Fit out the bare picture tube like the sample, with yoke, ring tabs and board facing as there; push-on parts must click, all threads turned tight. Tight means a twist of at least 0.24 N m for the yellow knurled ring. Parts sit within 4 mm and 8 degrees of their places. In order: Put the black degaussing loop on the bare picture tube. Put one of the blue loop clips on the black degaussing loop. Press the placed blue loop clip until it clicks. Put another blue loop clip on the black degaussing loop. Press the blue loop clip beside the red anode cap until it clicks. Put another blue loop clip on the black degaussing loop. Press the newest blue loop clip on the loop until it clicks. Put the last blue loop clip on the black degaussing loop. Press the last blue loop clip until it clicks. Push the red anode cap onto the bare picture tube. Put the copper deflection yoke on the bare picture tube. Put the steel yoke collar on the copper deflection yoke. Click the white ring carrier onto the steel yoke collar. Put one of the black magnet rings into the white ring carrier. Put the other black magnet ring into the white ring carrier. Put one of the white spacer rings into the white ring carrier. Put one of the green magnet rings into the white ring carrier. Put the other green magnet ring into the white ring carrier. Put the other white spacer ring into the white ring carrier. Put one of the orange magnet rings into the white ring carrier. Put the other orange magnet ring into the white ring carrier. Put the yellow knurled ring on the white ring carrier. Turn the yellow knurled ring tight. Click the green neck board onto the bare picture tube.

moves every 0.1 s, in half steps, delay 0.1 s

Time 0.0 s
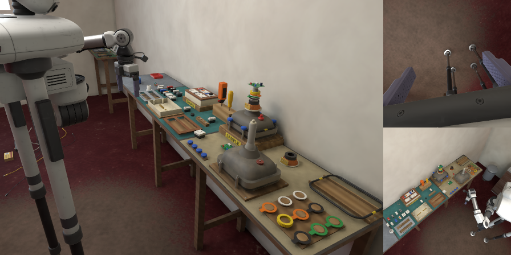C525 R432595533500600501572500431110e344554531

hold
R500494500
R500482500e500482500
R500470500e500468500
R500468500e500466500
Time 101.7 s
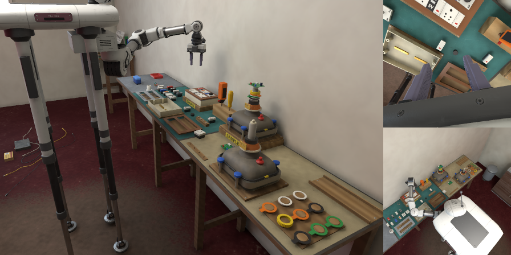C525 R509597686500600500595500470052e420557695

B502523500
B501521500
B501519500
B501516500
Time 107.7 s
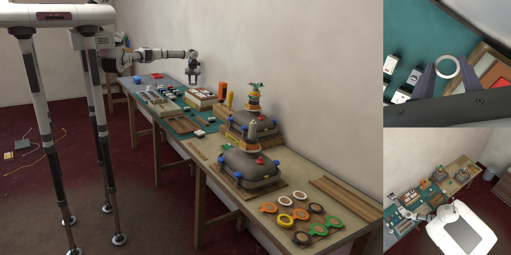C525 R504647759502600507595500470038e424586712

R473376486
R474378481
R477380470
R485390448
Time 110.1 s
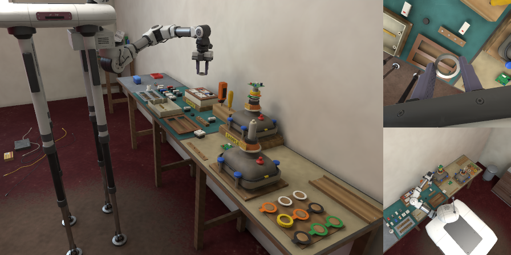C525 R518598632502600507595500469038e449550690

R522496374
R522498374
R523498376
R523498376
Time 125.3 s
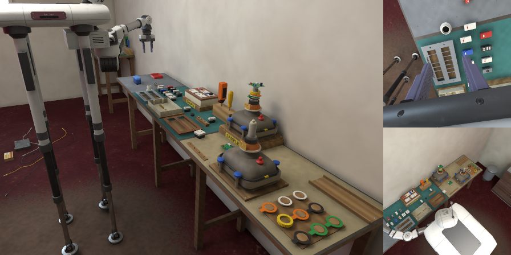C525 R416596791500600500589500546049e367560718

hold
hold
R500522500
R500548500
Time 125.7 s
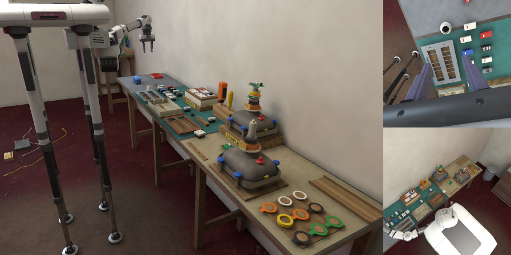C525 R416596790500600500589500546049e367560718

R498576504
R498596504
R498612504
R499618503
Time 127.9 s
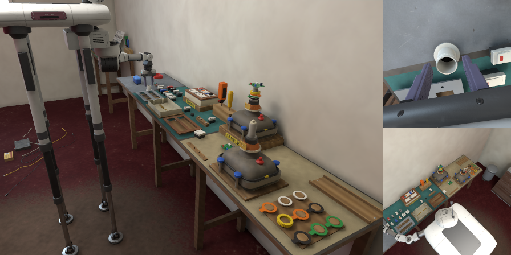C525 R414665792500600500589501546049e362593720

R498534501
R500530500
R500516500
R500506500
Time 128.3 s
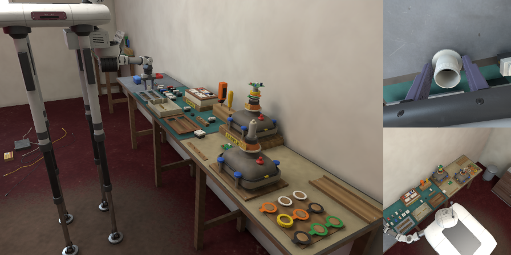C525 R414672792500600500589500546049e364597719

hold
R500500500500500500473
hold
hold
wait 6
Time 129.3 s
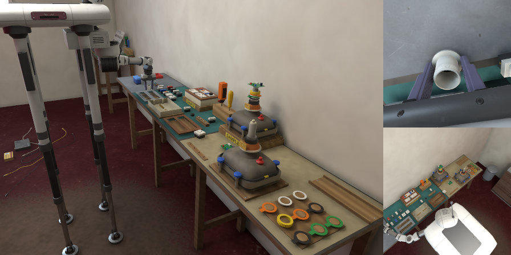C525 R414672792500600500589500546036e364597719

hold
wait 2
R500476500
R500448500
R498416501
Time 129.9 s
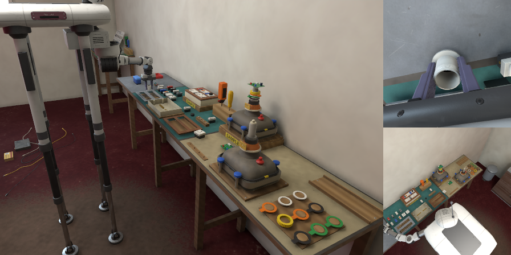C525 R414671792500600500589500546034e363596719

R500394500
R500380500
R500376500
R501374497
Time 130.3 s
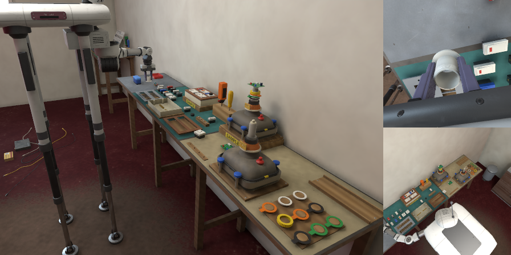C525 R414649792500600500589500546034e361585720

R508374493
R517378482
R529382471e509446495
R544398452e506458494
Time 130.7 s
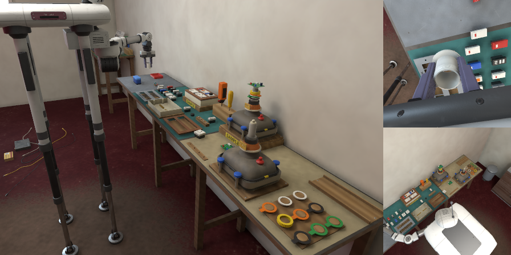C525 R415623791500600500589500546034e361572719

R559414436e509460495
R573438423500502500500
R580456416
R583474410
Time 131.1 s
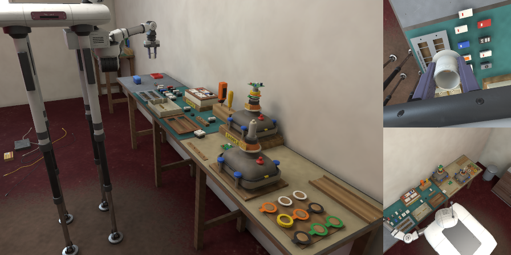C525 R428604778500600501589500545034e363563718

R585486409
R587490408498500501500
R587490408
R587490408
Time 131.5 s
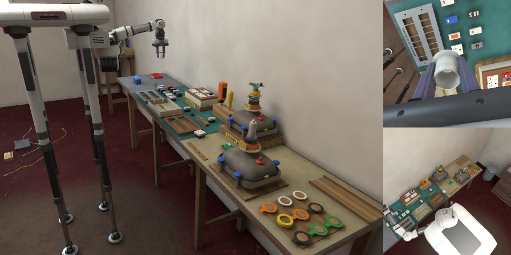C525 R446600759500600500589500545034e368560719

R587490408499502498500
R586490410
R586490410
R581490414
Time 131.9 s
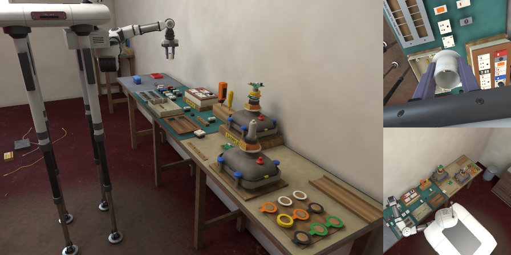C525 R465597740500600500590500545034e379557719

R573492420
R557494440
R539496460
R520496479
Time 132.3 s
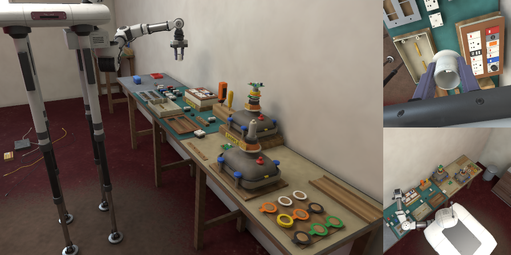C525 R481596723500600500590500544034e393554718

hold
R500500500
hold
hold
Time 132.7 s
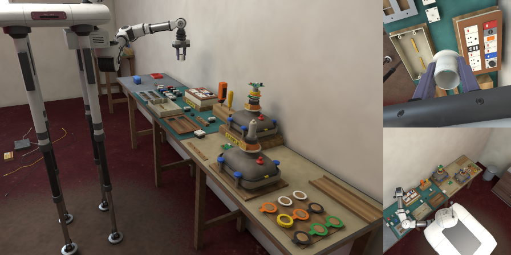C525 R483595720501600500590500544034e395554718

hold
B500499500
B500498500
B499496500
B499494500
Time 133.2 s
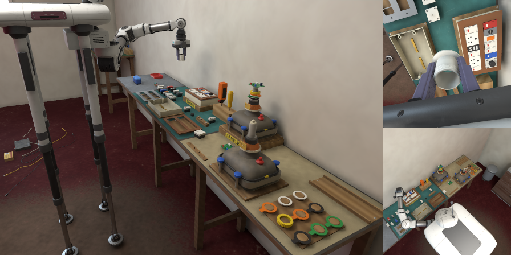C525 R484595720501600500590500544034e395554718

B499492500
B499490500
B498488500
B498486500
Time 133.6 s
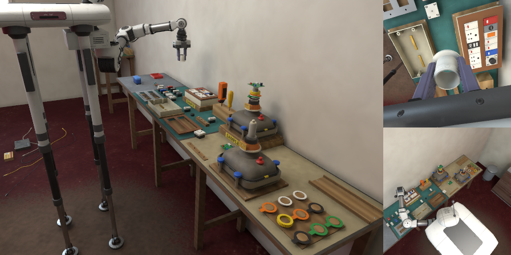C525 R485595717500600500590500544034e396554714

B498484500
B498482500
B497481500
B497479499
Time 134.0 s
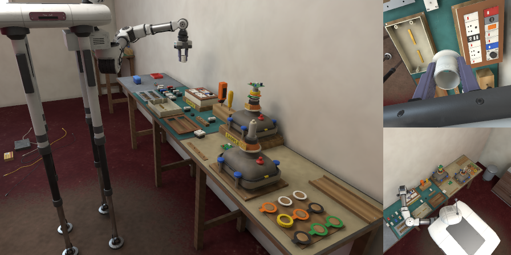C525 R487595711501600500590500544034e398554708

B497477499
B496475500
B496473500
B496471500
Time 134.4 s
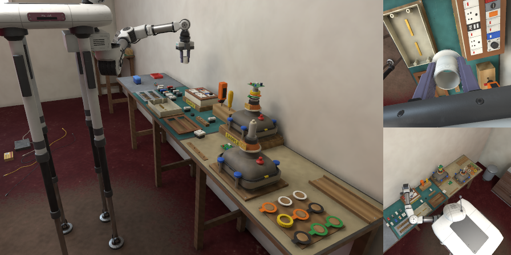C525 R491595700500600500590500544034e402554699

B496470500
B496468500
B495467500
B495466500
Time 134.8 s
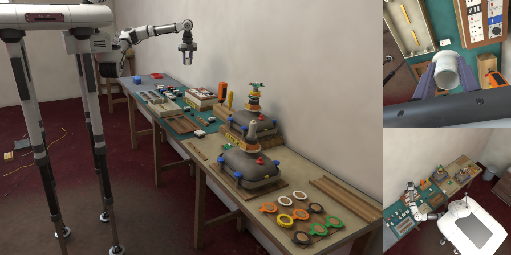C525 R495595687501600500590500544034e406554687

B495464499
B495463499
B495461500
B494460500
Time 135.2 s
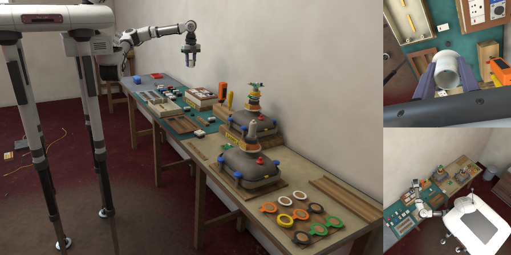C525 R500595672500600500590500544034e411554672

B494459500
B494459500
B494458500
B494457499
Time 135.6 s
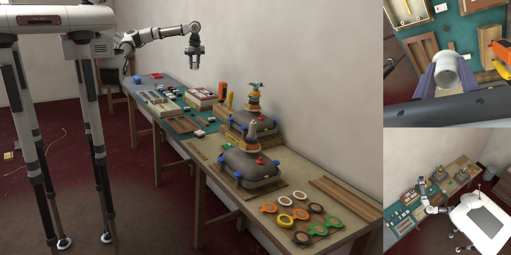C525 R506595656501600500590500544034e417554655

B494455499
B494455500
B494454500
B494454500
